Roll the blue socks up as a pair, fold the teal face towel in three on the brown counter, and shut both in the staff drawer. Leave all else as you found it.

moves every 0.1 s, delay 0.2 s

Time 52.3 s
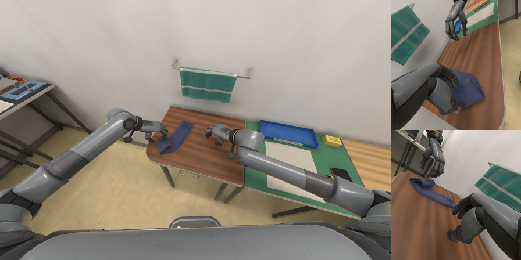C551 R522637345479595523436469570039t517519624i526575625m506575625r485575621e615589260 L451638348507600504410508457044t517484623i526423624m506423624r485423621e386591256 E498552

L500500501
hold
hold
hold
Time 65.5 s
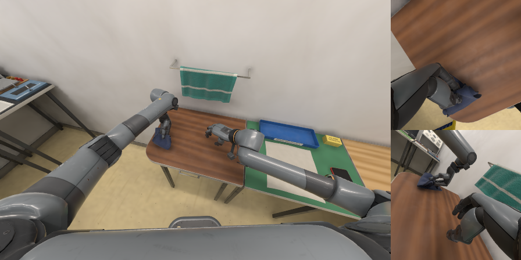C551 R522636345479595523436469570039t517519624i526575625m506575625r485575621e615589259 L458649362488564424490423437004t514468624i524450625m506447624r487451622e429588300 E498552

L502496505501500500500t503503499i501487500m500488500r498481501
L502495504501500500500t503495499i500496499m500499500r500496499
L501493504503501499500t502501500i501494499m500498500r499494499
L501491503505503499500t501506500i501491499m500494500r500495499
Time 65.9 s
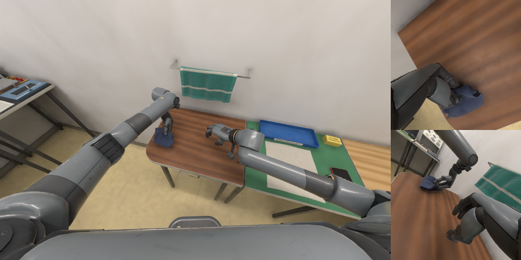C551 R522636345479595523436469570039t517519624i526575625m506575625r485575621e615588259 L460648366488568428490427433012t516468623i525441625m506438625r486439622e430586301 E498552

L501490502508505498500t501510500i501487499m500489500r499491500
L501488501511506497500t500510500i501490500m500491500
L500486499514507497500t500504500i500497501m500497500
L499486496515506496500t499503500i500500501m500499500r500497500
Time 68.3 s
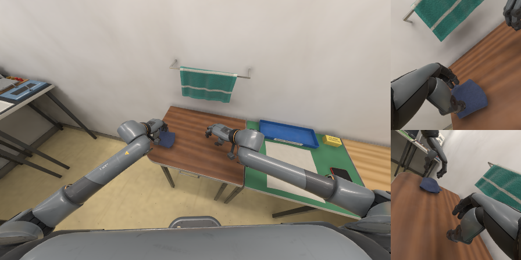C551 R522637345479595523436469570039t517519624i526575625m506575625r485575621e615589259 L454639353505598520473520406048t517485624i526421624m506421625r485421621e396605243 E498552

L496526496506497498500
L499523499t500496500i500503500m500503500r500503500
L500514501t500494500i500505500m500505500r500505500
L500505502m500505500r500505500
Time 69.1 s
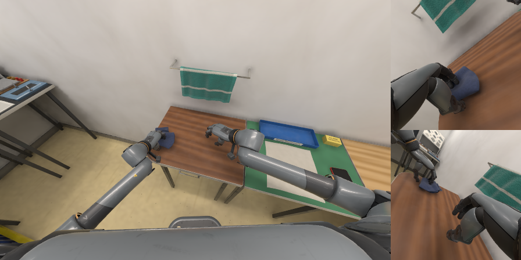C551 R522636345479595523436469570039t517519624i526575625m506575625r485575621e615589260 L452653352507594532480533408042t517482623i526424625m506424625r485424621e403611235 E498552

L500503502t500497500i500504500m500506499r501506500
L500503502t500496500i500504500m500506499r501506500
L500503502t500496500i500504500m500506499r501506500
L500503502t500496500i500505500m500505500r501506500
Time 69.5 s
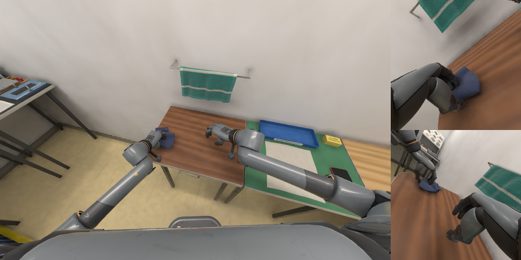C551 R522636345479595523436469570039t517519624i526575625m506575625r485575621e615589260 L452653353506595532480532408033t517479623i526429625m506431625r486432621e403611236 E498552

L500503503t500496500m500505500r501506499
L500503503499500500500t500496500i500505500m500505500r501506499
L500504502t500496500i500505500m500505500r501506500
L500504501t500496500i500505500m500505500
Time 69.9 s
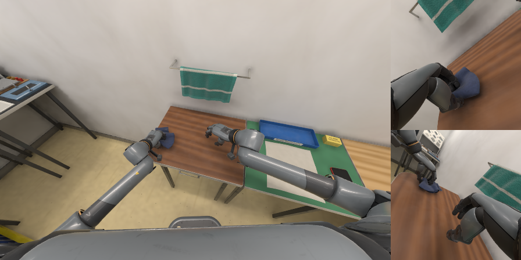C551 R522636345479595523436469570039t517519624i526575625m506575625r485575621e615588260 L452653354506595532480532408024t517474624i525433625m506435625r486439621e404611237 E498552

L500504502t500495500i500505500m500505500r500505500
L500505502t500495500i499506500m500505500r501506500
L500506502498500500500t500495500i499506500m500506500r501506500
L499506502t500494500i499506500m500506500r501506500
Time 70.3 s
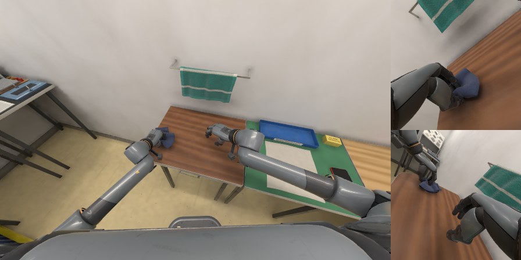C551 R522636345479595523436469570039t517519624i526575625m506575625r485575621e615589260 L453653356506595532479533408016t517471624i525438625m506440625r487445621e404612238 E498552

L499507502t500494500i499507500m500500499r500505499
L499507502t499493499i499508499m500499499
L499508502t499497499i499509499
L499507503497500501500t501482494i499512495m500506499r500499500
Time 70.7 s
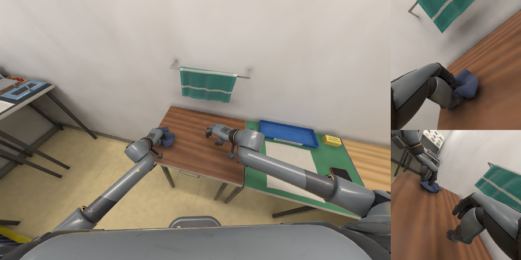C551 R522636345479595523436469570039t517519624i526575625m506575625r485575621e615589260 L453653357507595532479532408010t517468625i524442626m506442624r487451621e404612239 E498552

L499503503491500502500t504467486i498519491m500510497
L499498502485500504500t506457478i498525487m500513495
L499494501482500504500i498524487
L499491500481500504500t506459478r500501500
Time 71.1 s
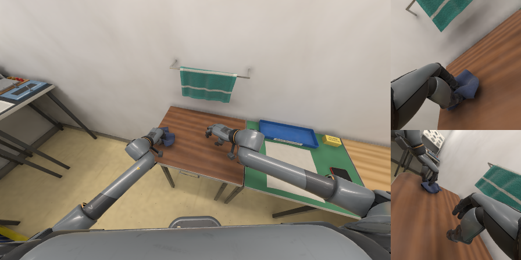C551 R522636345479595523436469570039t517519624i526575625m506575625r485575621e615589260 L453652357505597524479525406005t517466624i524445625m506444624r487450621e401609246 E498552

L499488499482500505500i498525487
L500487500482500504500m500512495r500502500e496485534
L500487501482500504500
L500488501483501504500t507459478m500512494
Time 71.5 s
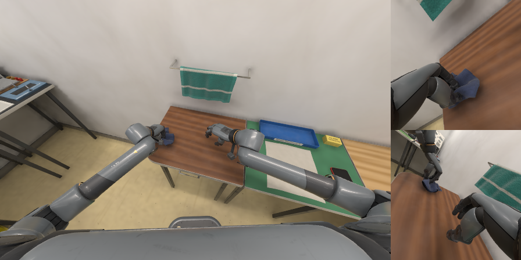C551 R522636345479595523436469570039t517519624i526575625m506575625r485575621e615588259 L453648356499600498478498402003t516465624i524446625m506445624r487451621e398603259 E498552

L501491501483501504500
L501493501483500504500i498525488m500512494
L501495501483500504500
L501496501483500504500
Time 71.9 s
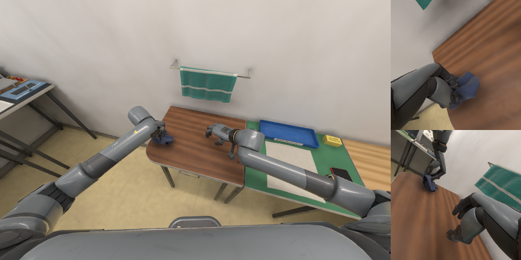C551 R522636345479595523436469570039t517519624i526575625m506575625r485575621e615588259 L453644355493596472479471407003t516465624i524446625m506445624r487452621e401598272 E498552

L501497502483501504500t507458477m500512494
L500498502484501504500i498525487
L500498501484500504500
L500498500483500504500
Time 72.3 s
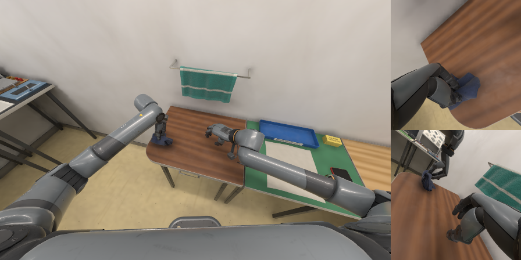C551 R522636345479595523436469570039t517519624i526575625m506575625r485575621e615588259 L453642355487585448481447418003t516465624i524447625m506445624r487452621e408594284 E498552

L501498501483500504500
L501499501483500504500
L500499501484500504500
L500498501485501504500
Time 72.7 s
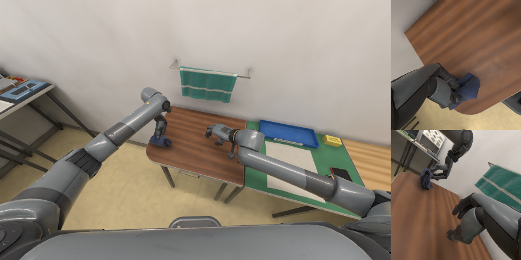C551 R522636345479595523436469570039t517519624i526575625m506575625r485575621e615588259 L453641354483568428484426434003t515465624i524447625m506445624r487452621e417590294 E498552

L500499500490501503500
hold
hold
hold
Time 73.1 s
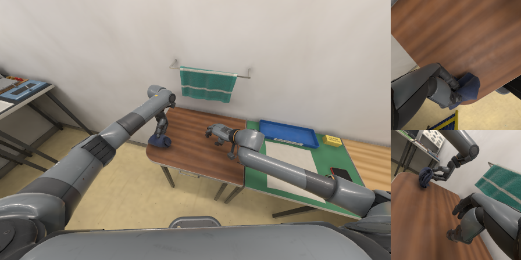C551 R522636345479595523436469570039t517519624i526575625m506575625r485575621e615588259 L453640354479552417488415449003t515465624i524448625m506445624r487452621e424586299 E498552

hold
hold
hold
hold
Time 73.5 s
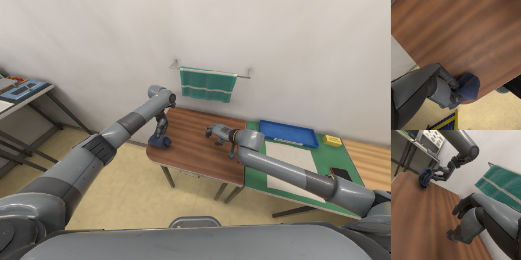C551 R522636345479595523436469570039t517519624i526575625m506575625r485575621e615588260 L453640354479553418488415449003t515465624i524448625m506445624r487452621e424586299 E498552

L500501501501500500500
L504509508505502499500
L508518515509503497500
L509520518511502497500
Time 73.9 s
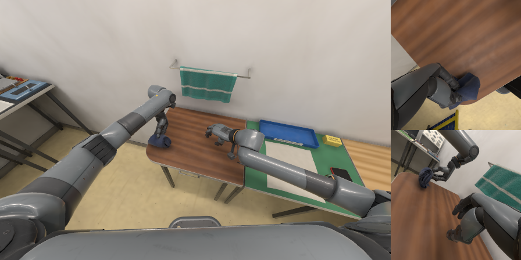C551 R522636345479595523436469570039t517519624i526575625m506575625r485575621e615588260 L453642356479556420487417446003t515465624i524447625m506445624r487452621e425587299 E498552

L508517516512501497500t507459479i498524488
L505509511508501498500t505469486i499516492m500507496r500496500
L502501506t503490496i500499498m500497499r499489500
L502496504t502505500i501486501m500490501r499485500
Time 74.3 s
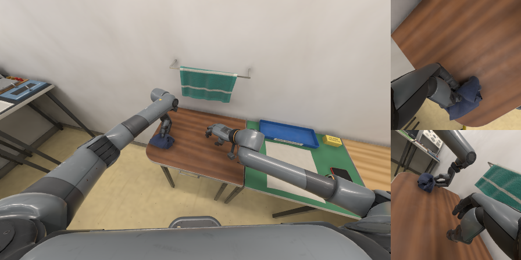C551 R522636345479595523436469570039t517519624i526575625m506575625r485575621e615588259 L456649363479567429482426435003t515465624i524447625m506445624r487452621e427588299 E498552

L503495504501500499500t502499500i500497500m500499501r499494500
L502493504503501499500t501505501i501494500m500496501r499494500
L502491503505503498500t500509500i501493499m500493500r499491500
L501489502508505497500t500511500
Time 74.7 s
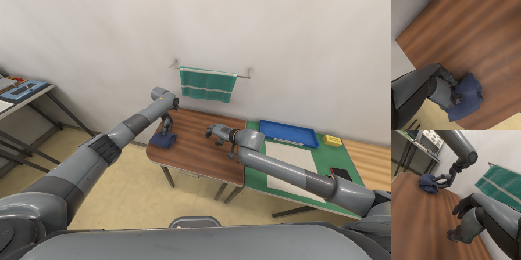C551 R522636345479595523436469570039t517519624i526575625m506575625r485575621e615588259 L457647365479569431481428433011t517466624i525440625m506440625r486440621e427587300 E498552

L500487501510506496500t500507500
L500487498513506495500
L500487496515506494500i500499500m500498500r500499500
L498488494515505494500t500506500i501493500m500493500r499493500e470507477
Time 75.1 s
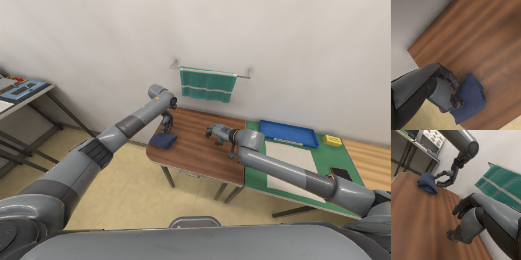C551 R522636345479595523436469570039t517519624i526575625m506575625r485575621e615588259 L458642366478580445471441425028t517476624i525431624m506431625r485431621e419589295 E498552

L496490491515504494500t500508500i501492500m500492500r499492500
L495493488516502493500
L494495487516501492500
L493496486516500492500
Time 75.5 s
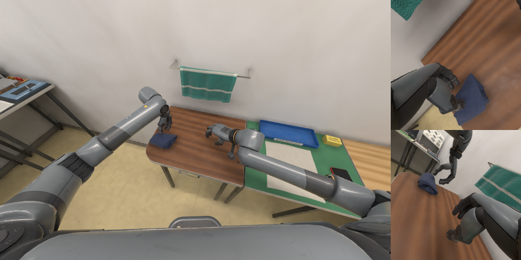C551 R522636345479595523436469570039t517519624i526575625m506575625r485575621e615588259 L457638363484593467462464415042t517482624i526424625m506424625r485424621e406593283 E498552

L493497485516500492500
L493497485516500492500
L493497485516500492500
L493497485516500493500
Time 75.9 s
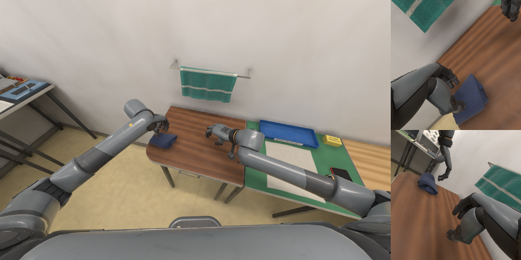C551 R522636345479595523436469570039t517519624i526575625m506575625r485575621e615588260 L454636357496600492459491409044t517484624i526423625m506423625r485423621e396597265 E498552

L494498487515500493500
L497499492509500495500
hold
L500501501
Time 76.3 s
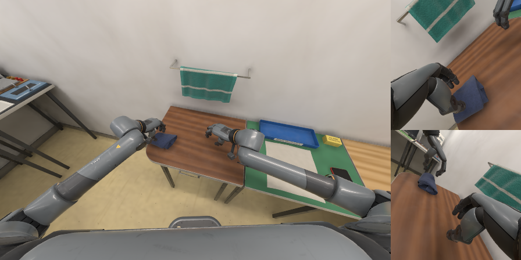C551 R522636345479595523436469570039t517519624i526575625m506575625r485575621e615588260 L452635353505599513459514410044t517484624i526423625m506423625r485423621e392600249 E498552

hold
hold
hold
R509494505497505505500 L501495510498498495500t500496500i500501500m500501500r500502500
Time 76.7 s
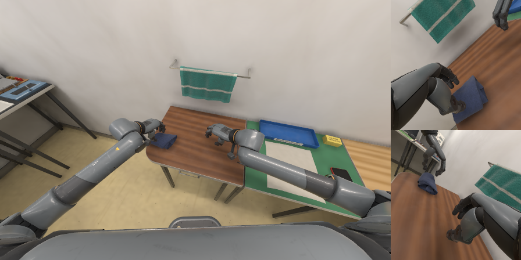C551 R522636345479595523436469570039t517519624i526575625m506575625r485575621e615588259 L452635353506599512459514410044t517484624i526423625m506423625r485423621e392600249 E498552

R519488511493509510500 L502490521497496490500t500492499i500503500m500502499
R524487514492511512500 L503488525496496488500t500497500i500501500m500501500
R524487514492511512500 L503488525495496487500t500501500i500501500m500501500
R523487512492511512500 L502487524496496487500
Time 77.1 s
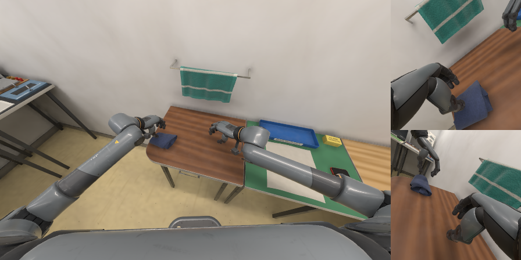C551 R528632349470594518448468579039t517519624i526575625m506575625r485575621e617585258 L453632360517598509464514408037t517478623i526425625m506425624r485425621e393600255 E498552

R523486512492511512500 L502488523496496487500
R523487512492511512500 L503488523496496487500
R523487513492511511500 L503488524496496488500
R522488513492511511500 L503489524496496488500
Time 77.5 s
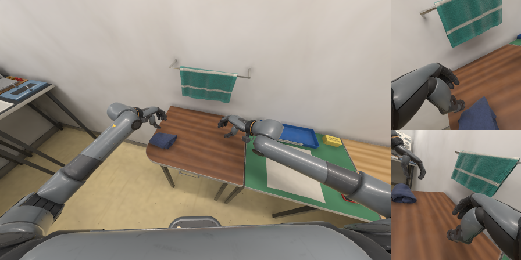C551 R537626354456589513468471590039t517519624i526575625m506575625r485575621e621579256 L455626370536593503473514405040t517481624i526425625m506425625r485425621e397599263 E498552

R521488512493511512500 L503489523496496487500
R519489511493511512500 L503490521496496487500
R518489512494511512500 L503491520496496488500
R516491512495510513500 L503492519496496488500
